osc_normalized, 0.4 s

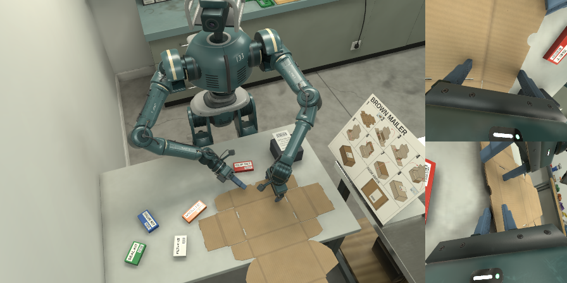R 450 -38 37, 62 60 -51, 61 3 79, 25. L 494 84 28, -26 -2 -97, -97 -4 26, 100. Base. Camera 1217 -277 1284, -64 11 -76, 25 96 -8

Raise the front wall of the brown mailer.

[0.107, 0.000, -0.037, 0.000, 0.000, 0.000, 0.54, -0.001, -0.001, 0.002, 0.002, -0.004, -0.003, -0.75, 0.000, 0.000, 0.000]
